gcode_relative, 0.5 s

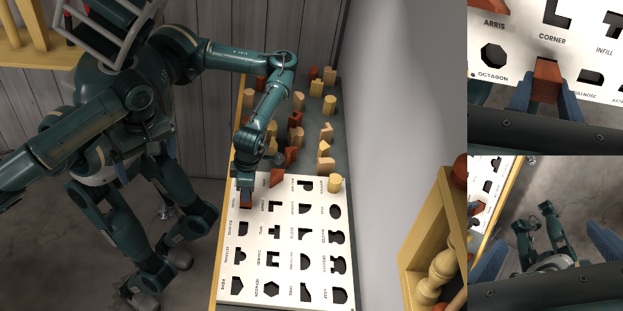R 290 -218 367, 0 0 -100, -35 -94 0, 110. L 404 23 82, 0 0 -100, 43 -90 0, 32. Base. Camera 783 -690 1124, -34 58 -74, 86 51 1

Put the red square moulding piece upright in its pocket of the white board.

T2 G91 G1 X-0.5 Y0.0 Z-7.9 A0.0 B0.0 C0.0 S19.0
